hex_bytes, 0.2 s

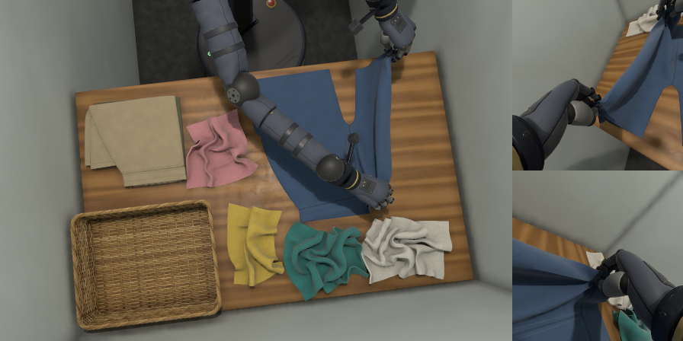R 363 1091 39, 40 90 -19, 82 -44 -37, 0, tips 12 50 120, 19 61 125, 2 61 126, -13 54 122, -28 56 110. L 378 1014 433, 10 99 -9, -79 14 60, 0, tips 18 -53 119, 23 -64 127, 3 -54 124, -13 -51 122, -28 -54 109. Base. Camera 1169, 0 100 10, 100 0 0

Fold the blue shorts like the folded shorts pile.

7B97BC79679B802822FFF8008008008008008008008008008008008008008008008C88B271C8488188A1FFF800800800800800800800800800800800800800800800800800800
